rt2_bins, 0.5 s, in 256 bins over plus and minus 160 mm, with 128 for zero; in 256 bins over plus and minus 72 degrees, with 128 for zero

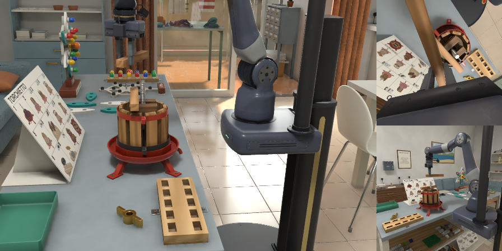R 518 124 334, 1 -1 -100, -90 44 -1, 24. Base. Camera 493 1378 587, -13 -93 -35, -99 13 2

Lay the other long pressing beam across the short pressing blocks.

0 69 183 95 128 128 163 255 128 128 128
